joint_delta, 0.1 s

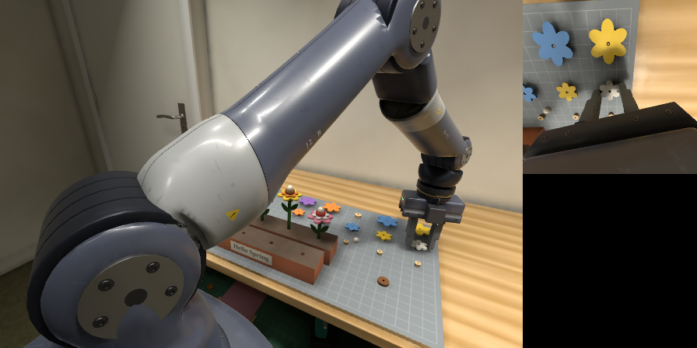R joints 26 65 57 0 58 -41, 584 -260 31, -1 0 -100, 25 -97 -1, 35. Torso joints 542. Base. Camera -31 -192 421, 79 47 -39, 50 -86 -1

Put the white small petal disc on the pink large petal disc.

R495466517500517505494 B500500500
